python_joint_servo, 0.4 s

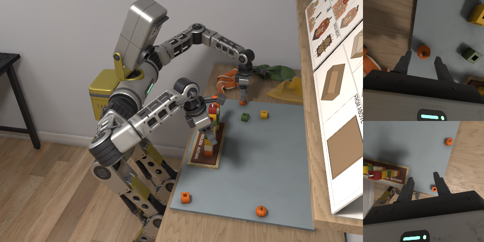R joints 137 68 -105 112 110 -90 21, 409 -276 275, 34 16 -93, 42 -91 0, 47. L joints 109 56 -116 91 100 -80 31, 477 330 66, 0 0 -100, 0 -100 0, 56. Torso joints 335. Base. Camera 549 -1208 1027, -20 78 -59, 97 22 -4
right.servo_j([2.395, 1.185, -1.830, 1.950, 1.918, -1.565, 0.358])
right.gripper.move(0.047)
left.servo_j([1.905, 0.982, -2.022, 1.582, 1.750, -1.403, 0.546])
left.gripper.move(0.056)
torso.move(0.335)
base.move(0.000, 0.000, 0.000)

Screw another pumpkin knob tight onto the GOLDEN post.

left.servo_j([1.836, 0.976, -2.029, 1.578, 1.715, -1.335, 0.553])
